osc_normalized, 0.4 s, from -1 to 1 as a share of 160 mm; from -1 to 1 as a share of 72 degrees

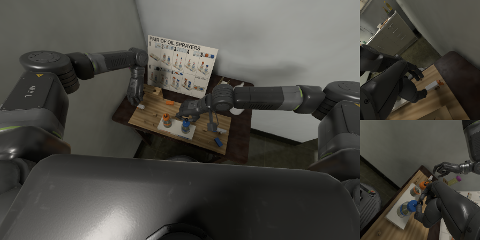R 311 -10 907, 1 4 -100, 14 99 4, 4, tips 17 33 106, 18 60 108, 6 44 68, -10 41 60, -21 40 54. L 440 266 871, 0 0 -100, 96 -27 0, 32, tips 15 -23 124, 23 -70 125, 6 -70 125, -10 -40 66, -21 -39 59. Base. Head 4 64. Camera 58 4 1427, 44 3 -90, 6 -100 0

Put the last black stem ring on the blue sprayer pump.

[-0.002, -0.002, -0.094, 0.000, 0.000, 0.000, 0.96, 0.000, 0.000, 0.000, 0.000, 0.000, 0.000, 0.000, 0.000, 0.000, 0.000, 0.000, 0.000, 0.000, 0.000, 0.000, 0.000, 0.000, 0.000, 0.000, 0.000, 0.000, 0.33, 0.000, 0.000, 0.000, 0.000, 0.000, 0.000, 0.000, 0.000, 0.000, 0.000, 0.000, 0.000, 0.000, 0.000, 0.000, 0.000, 0.000, 0.000, 0.000, 0.000]
